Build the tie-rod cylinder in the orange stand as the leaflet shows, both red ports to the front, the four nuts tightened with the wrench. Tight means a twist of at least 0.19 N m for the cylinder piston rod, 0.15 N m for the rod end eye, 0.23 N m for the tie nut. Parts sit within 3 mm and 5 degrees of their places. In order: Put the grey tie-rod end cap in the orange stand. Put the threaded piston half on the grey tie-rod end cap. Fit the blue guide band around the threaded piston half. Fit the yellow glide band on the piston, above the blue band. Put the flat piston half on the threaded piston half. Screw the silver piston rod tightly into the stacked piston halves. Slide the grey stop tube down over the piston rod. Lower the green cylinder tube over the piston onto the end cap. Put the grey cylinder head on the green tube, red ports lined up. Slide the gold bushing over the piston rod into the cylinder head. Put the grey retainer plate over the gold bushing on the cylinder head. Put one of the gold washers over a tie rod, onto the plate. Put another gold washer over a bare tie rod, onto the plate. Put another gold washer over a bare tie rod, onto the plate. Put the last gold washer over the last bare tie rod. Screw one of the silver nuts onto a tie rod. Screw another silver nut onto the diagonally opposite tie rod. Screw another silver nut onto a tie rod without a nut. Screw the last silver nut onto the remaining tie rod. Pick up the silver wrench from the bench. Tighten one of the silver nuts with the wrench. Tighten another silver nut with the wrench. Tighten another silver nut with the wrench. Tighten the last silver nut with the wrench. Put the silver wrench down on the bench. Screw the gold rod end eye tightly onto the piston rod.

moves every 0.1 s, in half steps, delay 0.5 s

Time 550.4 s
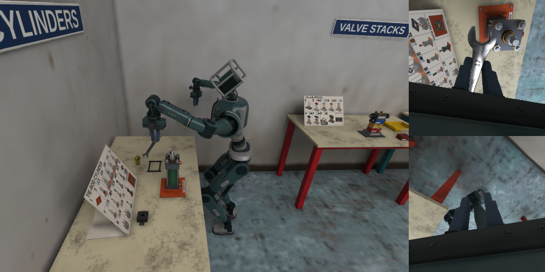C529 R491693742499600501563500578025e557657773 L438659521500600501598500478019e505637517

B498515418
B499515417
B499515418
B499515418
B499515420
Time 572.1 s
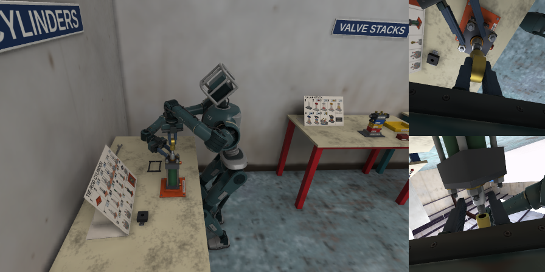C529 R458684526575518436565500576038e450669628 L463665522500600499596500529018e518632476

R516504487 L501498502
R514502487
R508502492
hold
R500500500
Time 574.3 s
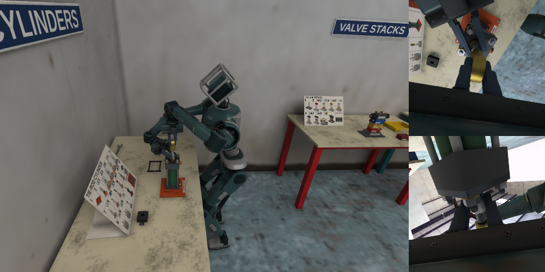C529 R463685522575517436565500576025e451670626 L462668523499600500596501529018e517632476

hold
L502502499500548500500
L503502501500594500500e498510496
L503502501500610500500
L503502501500614500500
L502502499500614500500e498510496
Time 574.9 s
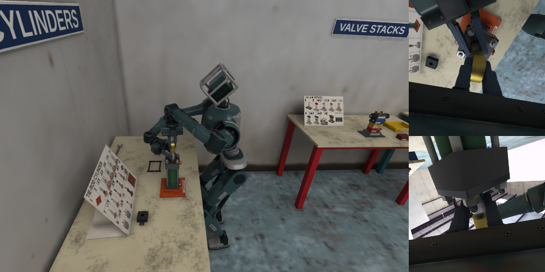C529 R463685522575517436565500576025e451670626 L462671523499600500596501529018e517634475

L502502499500614500500
L502502499500612500500
L502502499500614500500e498510496
L504502498500614500500
L504502498500614500500
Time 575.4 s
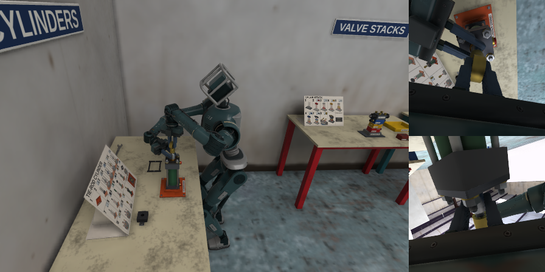C529 R463685522575517436565500576025e451670627 L463671523499600500583501444018e516637474

L502502499500614500500e497510497
L502502499500612500500
L502502499500612500500
L502502499500614500500e499508498
L501502497500614500500
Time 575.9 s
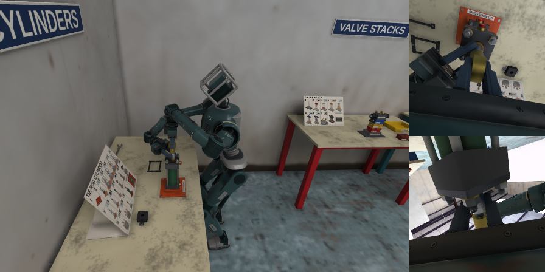C529 R463685522575517436565500576025e451670626 L463671523499600500491500400018e515640474

L501502497500614500500
L501502497500614500500
L502502499500614500500e497506499
L500502500498614501500
L500502500498614501500
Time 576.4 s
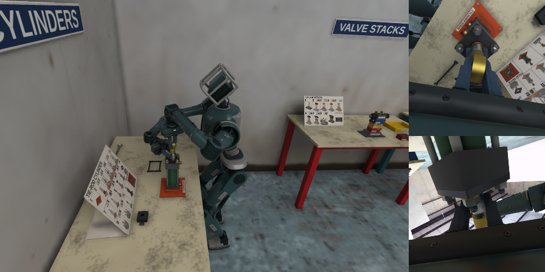C529 R463685522575517436565500576025e451670626 L463671523499600500413499451018e514641473

L500502500500612500500e497508499
L500502500500612500500
L500502500500614500500
L500502500500614500500e497508499
L500502500500612500500
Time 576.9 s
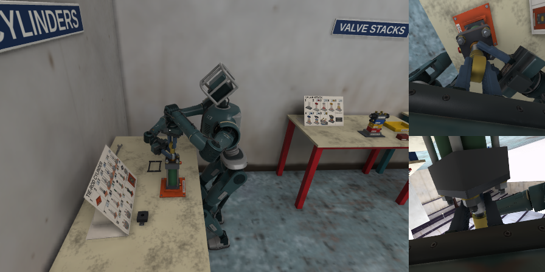C529 R463685522575517436565500576025e451670626 L462671523499600500415499553018e512644473

L500502500500604500500
L500502500500566500500
hold
hold
L500502500500500500500
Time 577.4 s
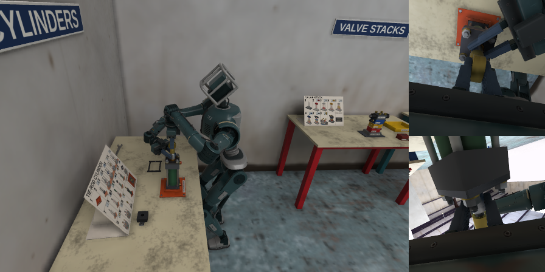C529 R463685522575517436565500576025e451670626 L462671523499600500517500599018e510646473

L500504500500500500536
hold
hold
hold
hold
